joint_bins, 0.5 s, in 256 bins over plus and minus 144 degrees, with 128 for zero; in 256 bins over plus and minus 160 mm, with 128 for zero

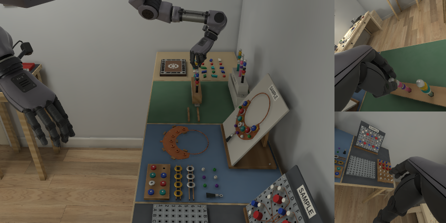R joints -17 71 133 38 -62 46, 430 -399 373, 0 0 -100, 100 0 0, 96, tips 15 -12 123, 26 105 124, 5 106 125, -16 106 122, -40 102 103. L joints 26 33 56 57 -111 -130, 400 487 158, 0 0 -100, 44 90 0, 6, tips 15 -36 124, 21 -57 125, 5 -57 125, -12 -42 56, -28 -39 51. Torso joints 783. Base. Camera 942 -742 777, -42 72 -55, 87 49 -1

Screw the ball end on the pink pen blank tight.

128 128 128 128 128 128 255 128 128 128 128 128 128 128 128 128 128 128 128 128 128 128 127 129 129 130 129 130 31 128 135 129 128 122 129 128 123 129 128 128 128 128 128 128 128 128 128 128
